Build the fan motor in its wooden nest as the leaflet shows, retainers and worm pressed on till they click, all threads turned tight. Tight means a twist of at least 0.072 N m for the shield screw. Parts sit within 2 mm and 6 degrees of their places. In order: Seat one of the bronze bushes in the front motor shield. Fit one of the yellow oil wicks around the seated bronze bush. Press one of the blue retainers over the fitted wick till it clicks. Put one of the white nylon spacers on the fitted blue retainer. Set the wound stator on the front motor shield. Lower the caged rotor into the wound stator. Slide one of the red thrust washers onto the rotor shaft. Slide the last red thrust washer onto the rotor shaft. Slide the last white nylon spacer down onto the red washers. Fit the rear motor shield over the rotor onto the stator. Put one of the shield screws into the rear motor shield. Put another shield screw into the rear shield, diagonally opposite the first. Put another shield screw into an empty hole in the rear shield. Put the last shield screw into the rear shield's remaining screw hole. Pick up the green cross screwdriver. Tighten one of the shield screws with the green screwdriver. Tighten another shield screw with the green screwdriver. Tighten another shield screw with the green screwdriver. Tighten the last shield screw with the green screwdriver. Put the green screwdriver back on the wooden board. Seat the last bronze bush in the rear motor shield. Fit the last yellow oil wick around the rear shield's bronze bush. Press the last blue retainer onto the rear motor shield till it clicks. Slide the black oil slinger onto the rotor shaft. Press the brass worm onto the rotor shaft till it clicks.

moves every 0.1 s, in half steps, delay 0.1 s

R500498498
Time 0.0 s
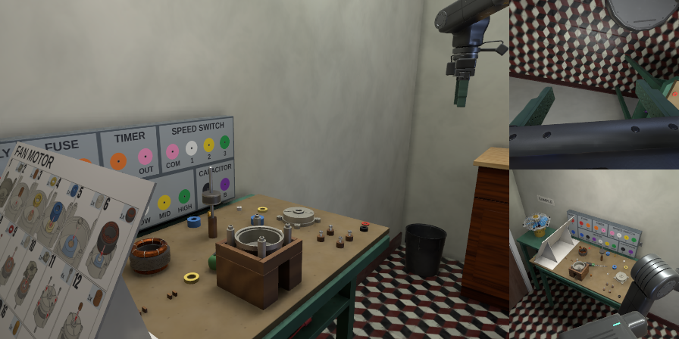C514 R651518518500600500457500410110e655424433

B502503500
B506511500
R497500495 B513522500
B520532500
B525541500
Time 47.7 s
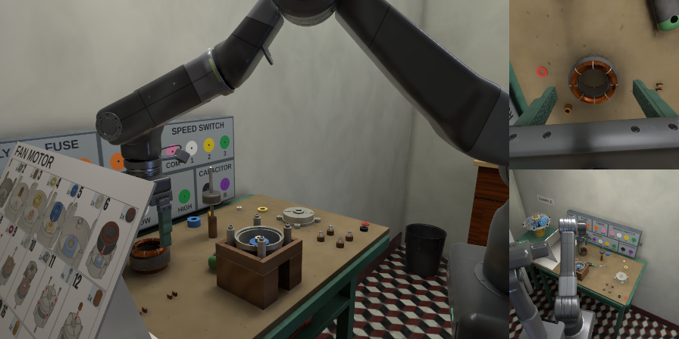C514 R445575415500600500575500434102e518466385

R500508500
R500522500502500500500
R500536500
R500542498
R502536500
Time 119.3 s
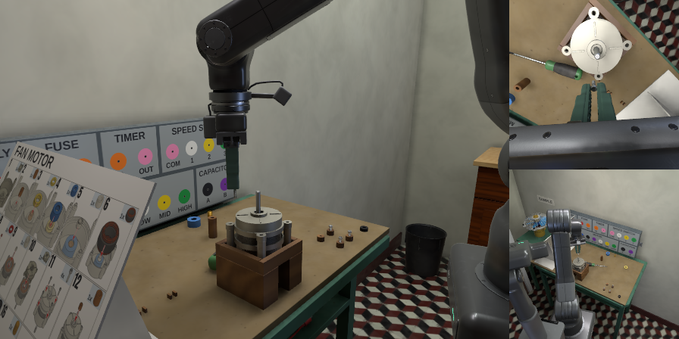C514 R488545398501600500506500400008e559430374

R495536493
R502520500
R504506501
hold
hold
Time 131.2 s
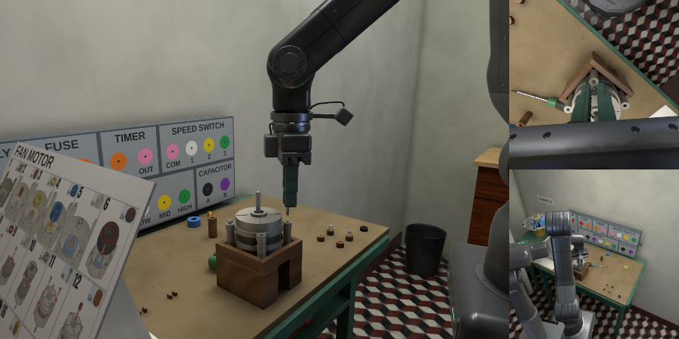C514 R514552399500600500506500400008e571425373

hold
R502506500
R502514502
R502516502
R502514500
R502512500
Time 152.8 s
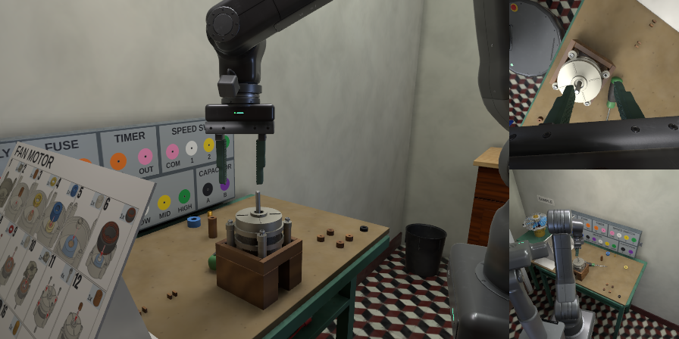C514 R491541398499599489401500511052e562429376

R475512537494512501500
R475530537494514503500
R470550544490518503500
R470574542490518503500
R475592535492516503500
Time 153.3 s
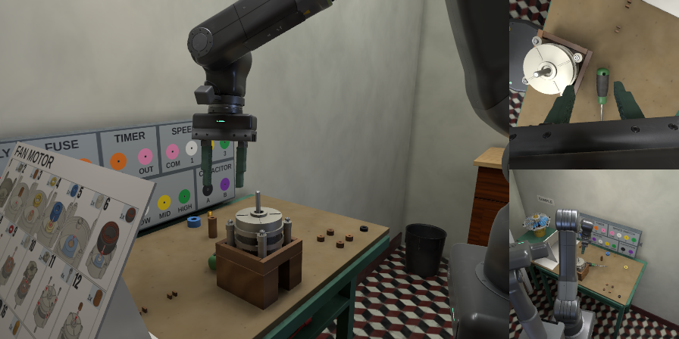C514 R483548410495598480403500526052e551436385

R485600520
R495594509
R500570500500500502500
R502546500
R504522501
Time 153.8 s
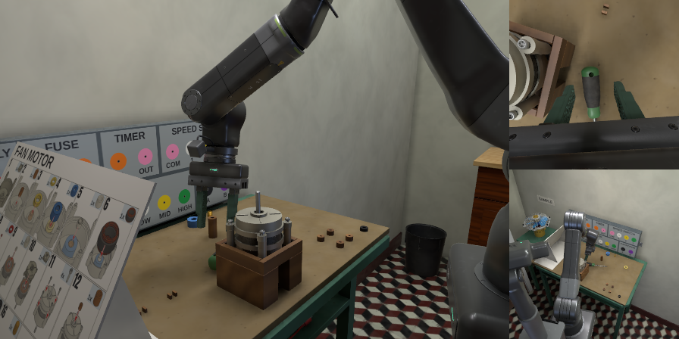C514 R478572415492597476405500533052e537448393

hold
hold
hold
R501512496
R499528494
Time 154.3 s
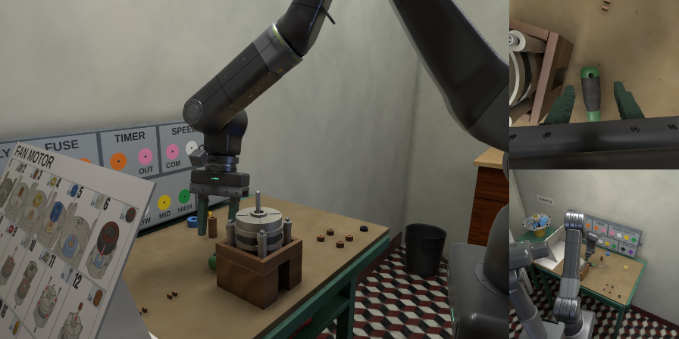C514 R479575416492597477405500533052e535449394

R499546494
R499554496
R500548498
R502532500
R502516500
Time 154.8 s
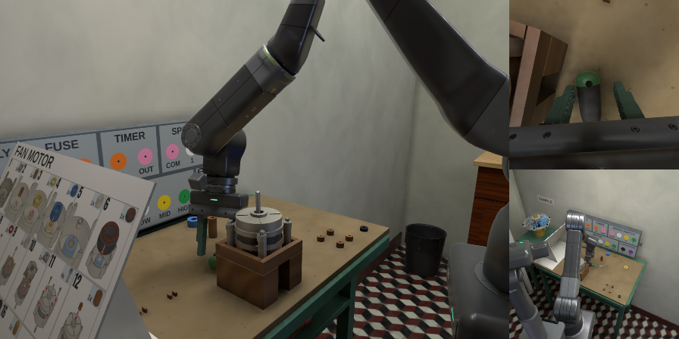C514 R478586414492597476405500532052e529455395

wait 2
R502498498500500500460
R502498498500500500460
R502498500500500500460
hold
R502498500
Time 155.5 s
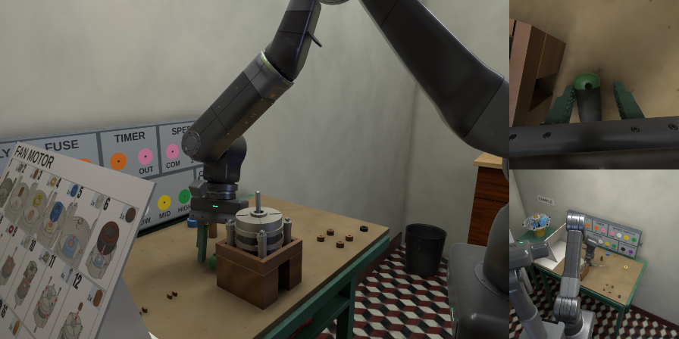C514 R478588414492597477405500533052e528457395

R502498498500500500465
hold
hold
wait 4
R500480502492502503508
R495460505481504508500
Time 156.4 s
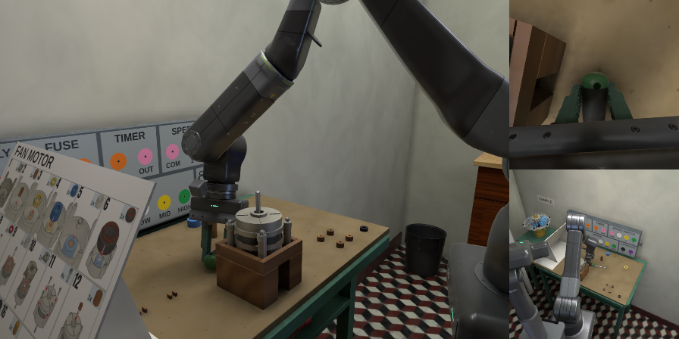C514 R478588414492597476405500533033e528457396

R493438509470508512500
R490424513462512515500
R485416518457516519500
R481418524457520520500
R480426530461524521500
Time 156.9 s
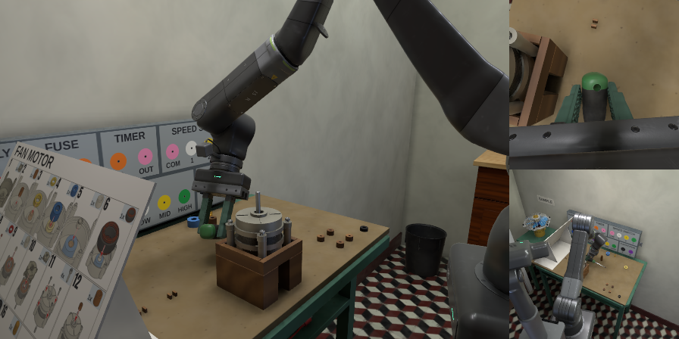C514 R475572417478585452409500541034e536453405

R482436532465528522500
R488444533467530524500
R491450535467530524500
R497454538468532526500
R501458538470532526500
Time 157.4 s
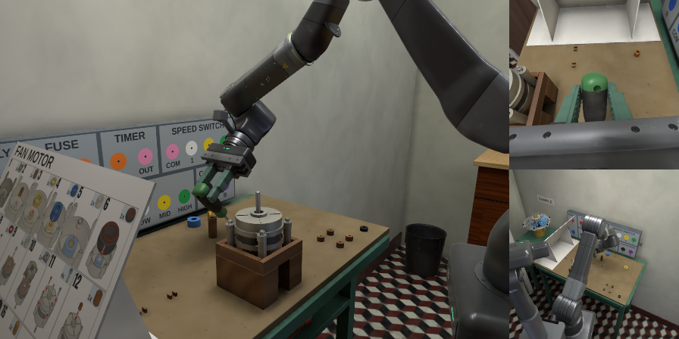C514 R471556426449559437422499563034e545452416

R509460538474532529500
R516466534476532531500
R526470534476532531500
R532472531477530533500
R537476527479530536500
